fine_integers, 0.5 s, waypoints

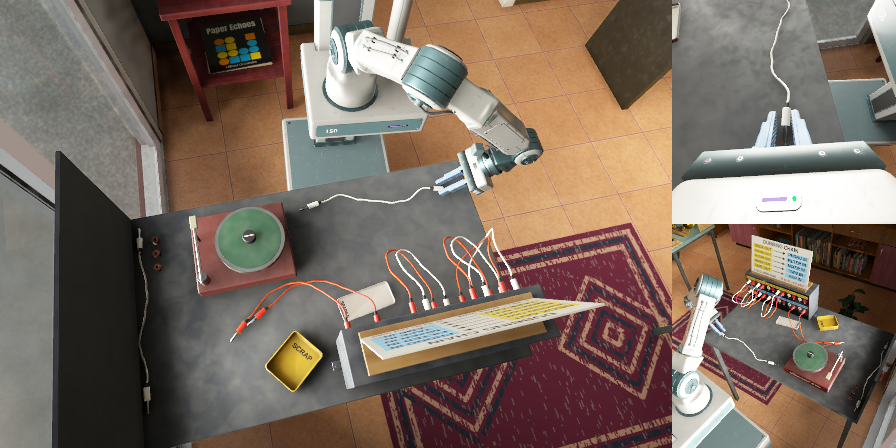R 405 204 20, 5 -70 -71, -100 -6 -1, 20. Camera 882 -194 1020, -37 9 -93, 12 99 5
40498,20392,1969,18244,-17208,7549,2028

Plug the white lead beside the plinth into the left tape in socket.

40623,16648,5620,18827,-17098,7404,2328
